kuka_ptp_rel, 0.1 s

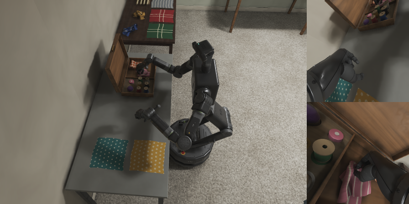R joints 28 21 7 88 20 -80 -4, 551 -377 825, -1 0 -100, 100 -6 -1, 0, tips 16 38 123, 17 53 124, 7 44 67, -10 40 60, -21 40 54. L joints 47 60 -37 111 78 -71 -6, 458 252 952, 0 0 -100, -71 71 0, 22, tips 15 -21 125, 15 -72 126, 7 -44 74, -10 -40 66, -21 -39 59. Torso joints 292. Base. Camera 287 1175 2336, 6 -62 -78, -100 -7 -2

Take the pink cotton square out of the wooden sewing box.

R: PTP_REL {A1 0.22, A2 0.04, A3 -0.04, A4 0.19, A5 -0.07, A6 -0.17, A7 0.10}
R: SET_middle({middle_x 0.0, middle_y 0.1, middle_z -1.9})
R: SET_little({little_x -0.4, little_y 1.5, little_z -1.4})
L: GRIP(22.0)
